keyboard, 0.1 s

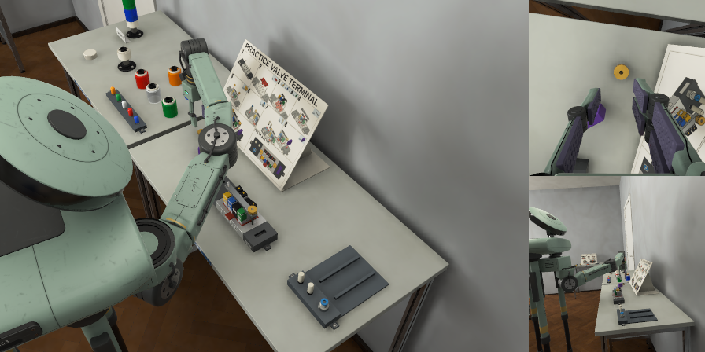R -196 1032 1279, 0 100 -1, 74 1 67, 41. Base. Camera 1115, 1 71 70, 100 -1 0

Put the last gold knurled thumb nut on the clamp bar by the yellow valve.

> a1 f11 w2 q1
